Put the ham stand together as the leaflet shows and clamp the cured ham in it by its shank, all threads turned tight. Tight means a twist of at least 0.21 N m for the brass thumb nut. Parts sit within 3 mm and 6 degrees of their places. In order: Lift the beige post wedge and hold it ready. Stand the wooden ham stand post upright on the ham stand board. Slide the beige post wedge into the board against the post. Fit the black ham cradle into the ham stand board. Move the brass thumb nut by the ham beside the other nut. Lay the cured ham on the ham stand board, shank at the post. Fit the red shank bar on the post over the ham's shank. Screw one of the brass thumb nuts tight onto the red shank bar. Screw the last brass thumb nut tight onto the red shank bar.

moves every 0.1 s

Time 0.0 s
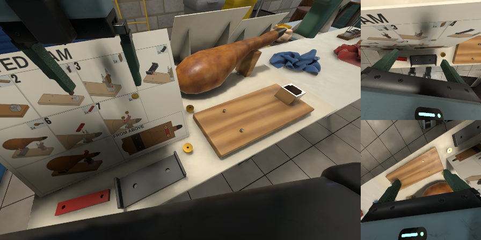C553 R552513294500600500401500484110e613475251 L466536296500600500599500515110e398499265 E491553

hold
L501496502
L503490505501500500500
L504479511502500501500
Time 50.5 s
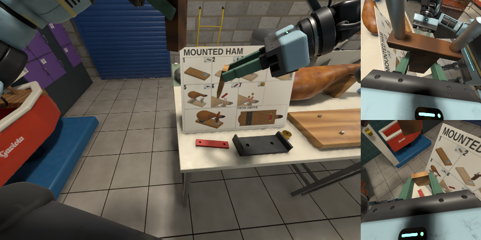C545 R528531323425557534541500591039e615543260 L500505335578553466460500408049e412516306 E514545

B501494502
B501492503
B502490504
B502489504
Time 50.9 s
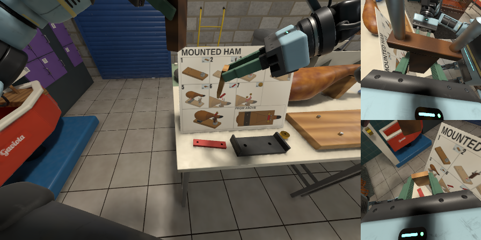C545 R528531323425557534541500591039e615543261 L500505335578553466460500408049e413516306 E514545

B502487504
B503486505
B503485506
B503483506
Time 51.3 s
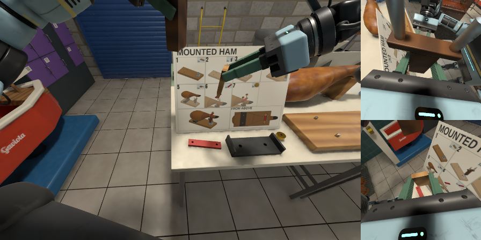C545 R528531323425557534541500591039e614543260 L500505335578553466460500408049e412516306 E514545

B503481506
B504480507
B504479508
B505477508
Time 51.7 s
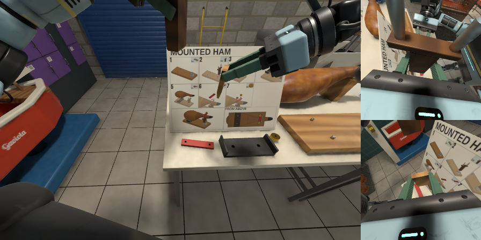C545 R528531323425557534541500591039e614543260 L500505335578553466460500408049e412516306 E514545

B505476508
B505475509
B505474509
B505472510
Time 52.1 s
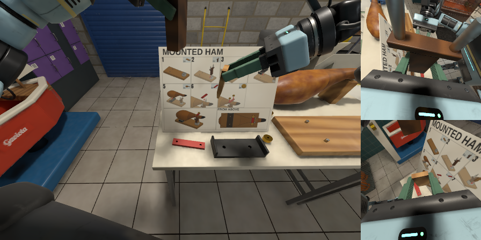C545 R528531323425557534541500591039e615543261 L500505335578553466460500408049e413516305 E514545

B505471510
B506470511
B506469511
B506468511
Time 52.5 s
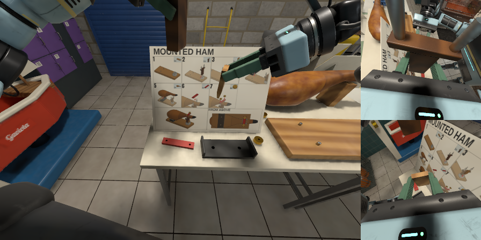C545 R528531323425557534541500591039e614543260 L500505335578553466460500408049e411516306 E514545

B506467511
B507466512
B507465513
B507465513
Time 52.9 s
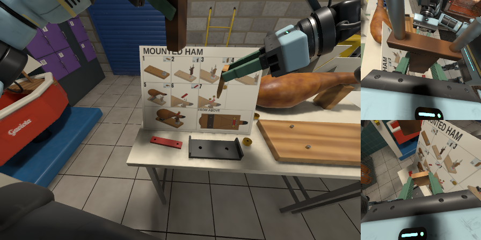C545 R528531323425557534541500591039e615543261 L500505335578553466460500408049e413516305 E514545

B507464513
B507463513
B507462513
B507462513
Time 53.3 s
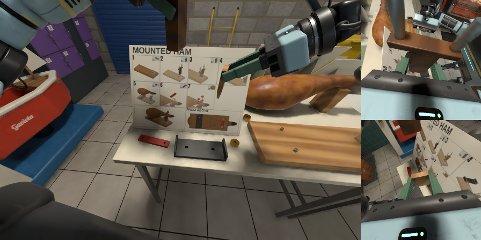C545 R528531323425557534541500591039e613543260 L500505335578553466460500408049e411516306 E514545

B508461514
B508461514
B508460514
B508460514
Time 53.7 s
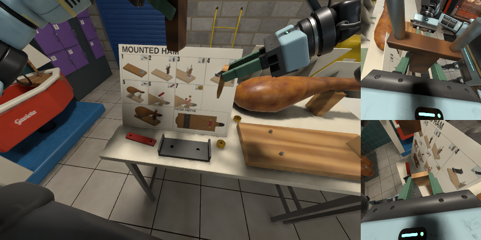C545 R528531323425557534541500591039e615543260 L500505335578553466460500408049e413516305 E514545

B508460515
B508459515
B508459514
B508459514
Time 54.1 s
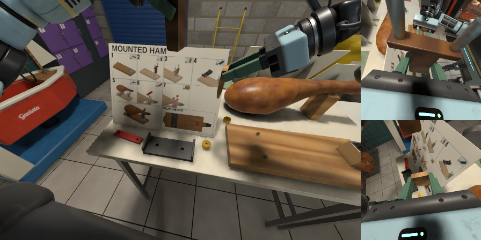C545 R528531323425557534541500591039e613543260 L500505335578553466460500408049e411516306 E514545

B508459514
B508459515
B508459515
B508460515
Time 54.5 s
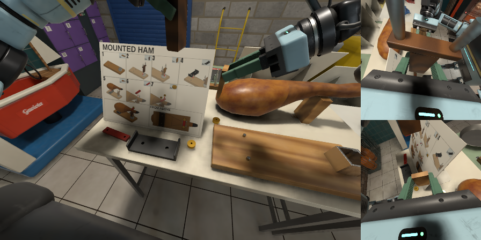C545 R528531323425557534541500591039e613543260 L500505335578553466460500408049e411516306 E514545

B508460514
B507460514
B507460514
B508460514
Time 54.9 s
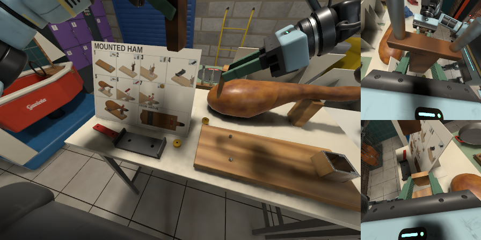C545 R528531323425557534541500591039e615543261 L500505335578553466460500408049e413516305 E514545

B508461514
B508462514
B507462513
B507462513
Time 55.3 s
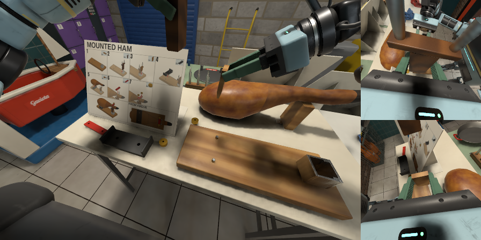C545 R528531323425557534541500591039e613543260 L500505335578553466460500408049e411516306 E514545

B507463513
B507464513
B507465513
B507466512
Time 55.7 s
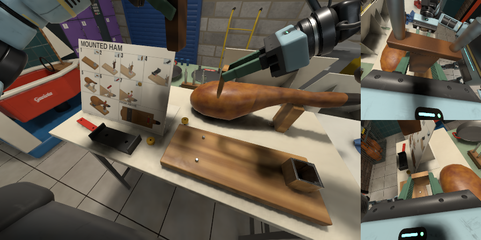C545 R528531323425557534541500591039e614543260 L500505335578553466460500408049e411516306 E514545

B506466512
B506467511
B506469511
B506470511
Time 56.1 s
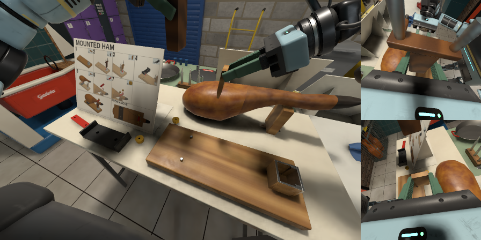C545 R528531323425557534541500591039e614543260 L500505335578553466460500408049e411516306 E514545

B506471511
B505472510
B505473509
B505474509
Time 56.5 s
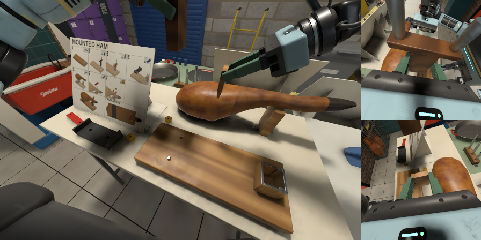C545 R528531323425557534541500591039e614543260 L500505335578553466460500408049e411516306 E514545

B505475509
B504476508
B504478508
B504479507
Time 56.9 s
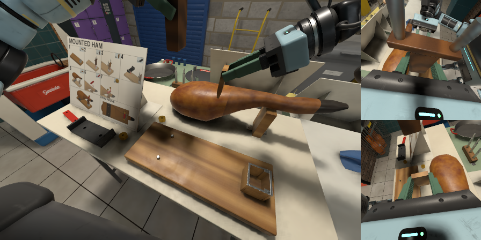C545 R528531323425557534541500591039e614543260 L500505335578553466460500408049e412516306 E514545

B504481507
B503482506
B503483506
B503485506
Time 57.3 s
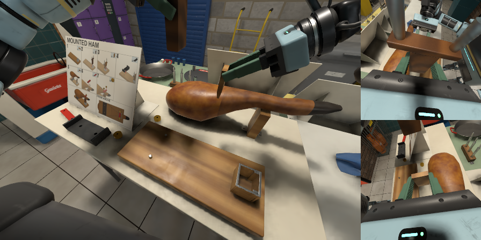C545 R528531323425557534541500591039e614543260 L500505335578553466460500408049e412516306 E514545

B503487505
B502488504
B502489503
B502491503
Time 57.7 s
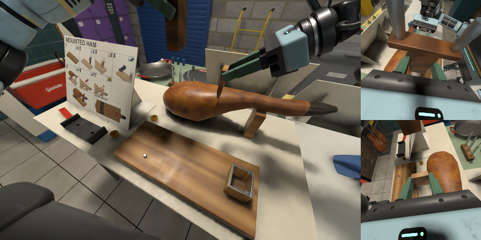C545 R528531323425557534541500591039e615543261 L500505335578553466460500408049e412516306 E514545

B501493503
B501495502
B501496501
hold
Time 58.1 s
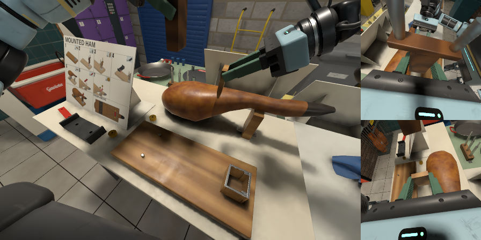C545 R528531323425557534541500591039e615543260 L500505335578553466460500408049e413516305 E514545

hold
hold
hold
hold
hold
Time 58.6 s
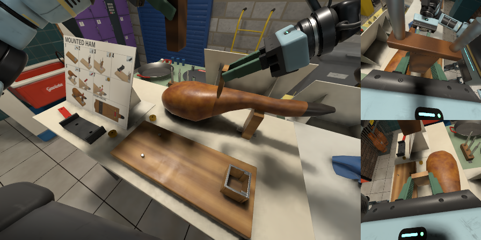C545 R528531323425557534541500591039e615543260 L500505335578553466460500408049e413516305 E514545

B496500498
B483501494
B470503490
B464503488
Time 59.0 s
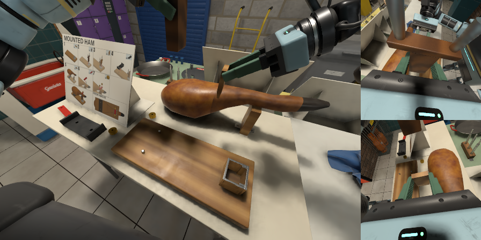C545 R528531323425557533541501591039e614543257 L500505335577553466460499408049e412516303 E514545

B469502490
B484501495
hold
hold
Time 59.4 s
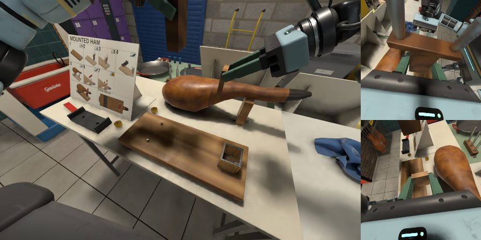C544 R528530323425557534541499591039e615543262 L500504334578553467460501408049e413516307 E514545

hold
hold
hold
hold
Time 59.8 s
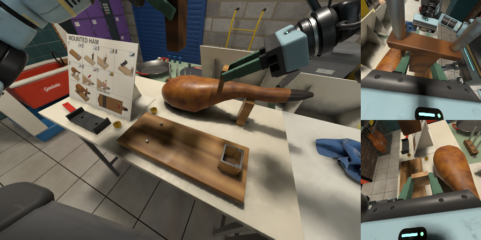C545 R528530323425557534541500591039e615543261 L500504334578553466460500408049e413516306 E514545

hold
R503501497 L503504496
R506502492 L507509491
R512505487 L513517484
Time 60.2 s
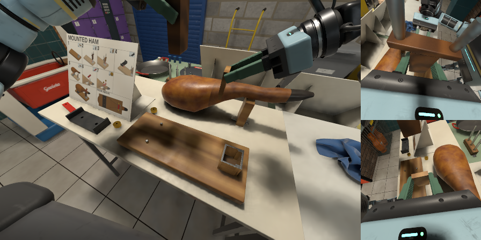C545 R530531321425557534541500591039e617544259 L502507333578553466460500408049e412517306 E514545

R517508482 L519525478500501500500
R521510477500501500500 L523531473e493514502
R523510475 L525534470500501500500e493513501
R524510474499500500500 L525535470500501500500e497512502
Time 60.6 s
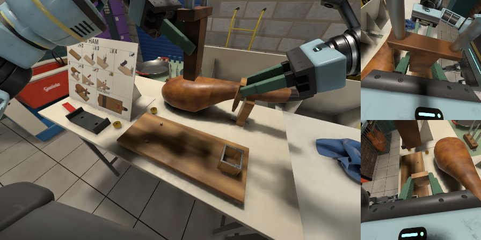C545 R537535314426557535542499591039e625547249 L510518323577553465459500409049e408523306 E514545

R524511474499500500500 L525535470e500513503
R524511474 L526535470500501499500e504512504
R524511474 L526535470e505512504
R524511474499501500500 L525535470500501500500e510509505
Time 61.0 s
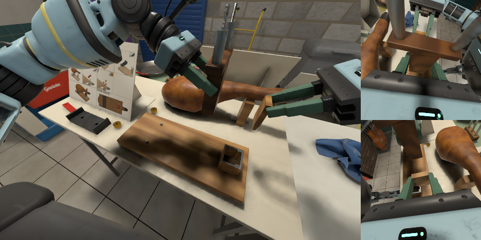C545 R549540301426557535543500590039e634551234 L523535309577553464458500409049e409529308 E514545

R524510475 L525534470e513508506
R523509477 L524532472500501500500
R519509480500500500500 L521529475
R513506485 L515521482e510503503
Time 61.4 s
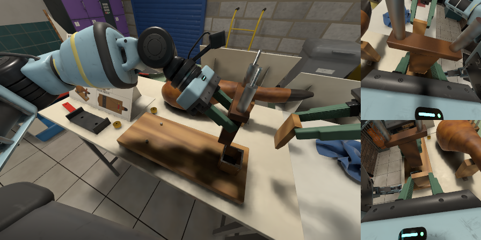C545 R559544291426557536544500590039e639551218 L533549296576553463457500410049e415533310 E514545

R508504491 L508512489500501500500e508501502
R504501496e502498492 L503505496e503501500
R501500499 L501502499e500499500
hold
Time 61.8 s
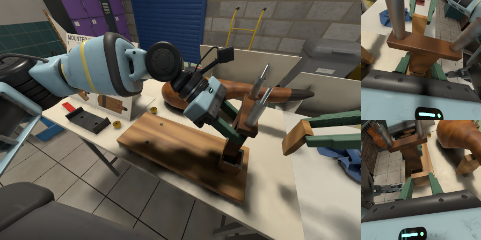C545 R561545288426558536544500590039e640550213 L536553293576553463456500410049e417532310 E514545

hold
L500500499
L500501498
L501504497499500499500
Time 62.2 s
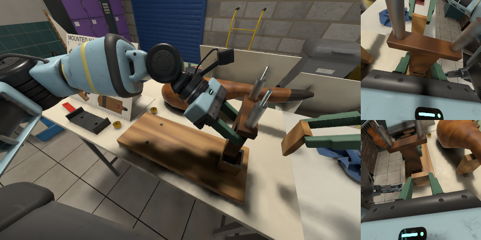C545 R561545288426558536544500590039e640550213 L536553293576554463456500410049e417532310 E514545

L501506496
L501506496
R500500500 L501505496
L501506497
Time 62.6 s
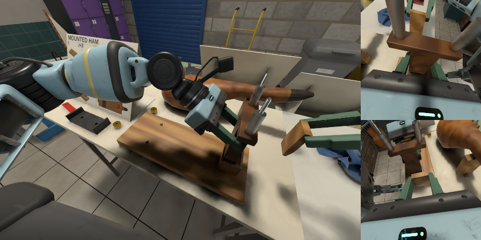C545 R561545288426558536544500590039e640550213 L536556291576553462456499410049e417534311 E514545

L500507498
L500511499
L500515500
L499518500
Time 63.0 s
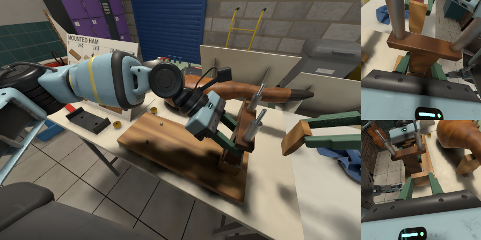C545 R561545288426558536544500590039e640550213 L536561291576553462456500410049e417537311 E514545

L499519500
L500517500499500500500e499506500
L500514500e500504500
L500508500
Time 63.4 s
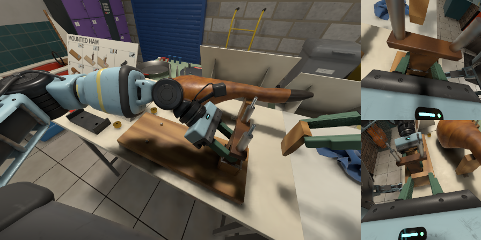C545 R561545288426558536544500590039e640550213 L536569291576552462456499410049e417541311 E514545

L500504500
hold
hold
hold
L500500500500500500500
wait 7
L500500500500500500522
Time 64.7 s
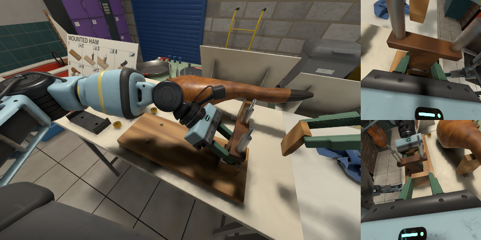C545 R561545288426558536544500590039e640550213 L536569291576552462456499410049e417541311 E514545

hold
L499501500
hold
hold
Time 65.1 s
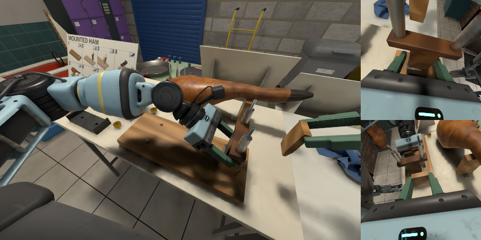C545 R561545288426558536544500590039e640550213 L536570291576552462456499410071e417541311 E514545

hold
L497498502
L493495504
L485491507500500501500
L477488511
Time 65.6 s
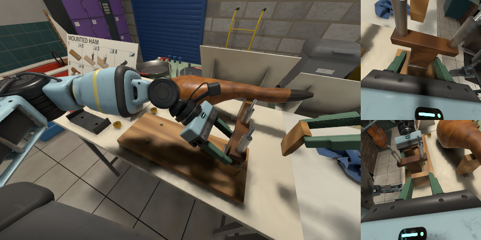C545 R561545288426558536544500590039e640550213 L533568293576553462456499410071e413541310 E514545

R499500500 L467489515502500504500e473493491
R498501501 L459493517503500507522e471489489
R494504501 L452499519505501510500e469488487
R488507501500501501500 L446506521506501512500e467489484
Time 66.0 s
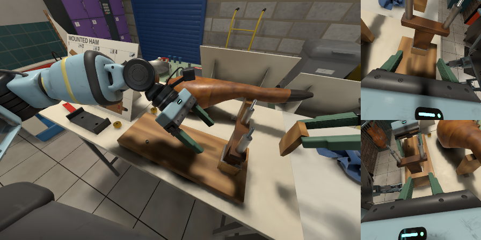C545 R560546289426558536544500590039e640551214 L515564300571561465456499410094e401537305 E514545

R482509501 L443506522506500513500
R479512501 L441507522506500513500
R477513502 L441508523506500513500e471495481
R477512502 L441508523506500513500e474493480
